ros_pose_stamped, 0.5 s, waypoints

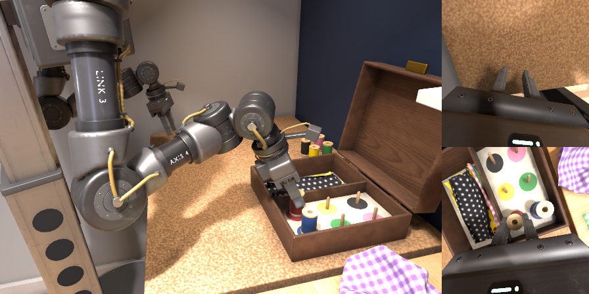R 342 -427 81, 35 -22 -91, -53 -85 0, 29. L 304 127 72, 18 -16 -97, -67 -74 0, 31. Camera -60 -784 461, 47 76 -44, 83 -55 -6
right_pose: {position: {x: 0.3422, y: -0.4268, z: 0.0812}, orientation: {x: 0.939, y: -0.271, z: 0.204, w: 0.060}}
right_gripper: {position: 0.0288}
left_pose: {position: {x: 0.3044, y: 0.1267, z: 0.0721}, orientation: {x: 0.927, y: -0.355, z: 0.114, w: 0.043}}
left_gripper: {position: 0.0308}

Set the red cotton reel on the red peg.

right_pose: {position: {x: 0.3424, y: -0.4265, z: 0.0739}, orientation: {x: 0.938, y: -0.272, z: 0.205, w: 0.061}}
right_gripper: {position: 0.0388}
left_pose: {position: {x: 0.3044, y: 0.1268, z: 0.0721}, orientation: {x: 0.927, y: -0.355, z: 0.114, w: 0.043}}
